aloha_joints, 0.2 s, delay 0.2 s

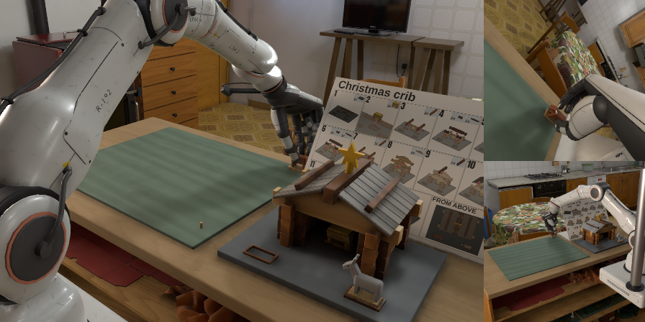R joints -13 48 67 -49 41 20, 857 105 59, 2 -31 -95, 100 4 0, 27, tips 21 43 177, 34 90 178, 9 91 178, -14 57 94, -30 56 85. Torso joints 474. Base. Camera -101 -455 502, 72 57 -39, 62 -78 1
[-0.233, 0.834, 1.174, -0.849, 0.713, 0.354, 0.20, 0.021, 0.043, 0.177, 0.034, 0.090, 0.178, 0.009, 0.091, 0.178, -0.014, 0.057, 0.094, -0.030, 0.056, 0.085, 0.474, 0.000, 0.000, 0.000]

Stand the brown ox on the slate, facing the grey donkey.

[-0.234, 0.843, 1.183, -0.861, 0.694, 0.381, 0.08, 0.022, 0.052, 0.177, 0.034, 0.082, 0.178, 0.009, 0.084, 0.178, -0.014, 0.057, 0.094, -0.030, 0.056, 0.085, 0.474, 0.000, 0.000, 0.000]
